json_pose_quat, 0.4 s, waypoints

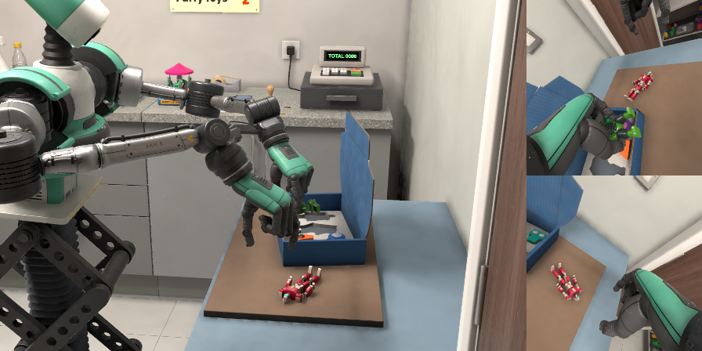R 520 -337 168, 0 1 -100, 99 -12 0, 40, tips 15 9 125, 15 84 126, 6 44 74, -10 40 66, -21 39 60. L 547 -78 134, -1 1 -100, -70 72 1, 21, tips 15 -21 124, 14 -70 125, 6 -45 62, -10 -43 56, -22 -42 51. Camera 561 -1397 654, -5 95 -32, 100 5 0
{"right": {"position": [0.520, -0.337, 0.168], "rotation": [0.003, -0.750, -0.661, -0.001], "gripper": 0.040, "thumb": [0.015, 0.009, 0.125], "index": [0.015, 0.084, 0.126], "middle": [0.006, 0.044, 0.074], "ring": [-0.010, 0.040, 0.066], "little": [-0.021, 0.039, 0.060]}, "left": {"position": [0.547, -0.078, 0.134], "rotation": [0.000, 0.377, -0.926, -0.007], "gripper": 0.021, "thumb": [0.015, -0.021, 0.124], "index": [0.014, -0.070, 0.125], "middle": [0.006, -0.045, 0.062], "ring": [-0.010, -0.043, 0.056], "little": [-0.022, -0.042, 0.051]}}

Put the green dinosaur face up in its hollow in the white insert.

{"right": {"thumb": [0.015, 0.010, 0.125]}, "left": {"position": [0.582, 0.011, 0.080], "rotation": [0.000, 0.208, -0.978, -0.006], "gripper": 0.006, "thumb": [0.017, -0.047, 0.117], "index": [0.018, -0.044, 0.117], "middle": [0.006, -0.044, 0.063], "little": [-0.021, -0.042, 0.051]}}
